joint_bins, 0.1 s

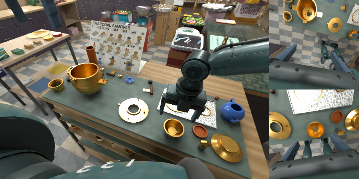R joints 116 10 -121 102 113 -62 74, 401 -8 144, 0 0 -100, 9 -100 0, 100. L joints 10 135 10 102 138 -99 15, 318 382 436, 0 0 -100, 0 -100 0, 110. Torso joints 459. Base. Head 23 44. Camera 105 32 521, 66 28 -70, 39 -92 0

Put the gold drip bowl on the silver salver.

121 127 124 126 122 132 128 232 128 128 128 128 128 128 128 255 128 128 128 128 128 128
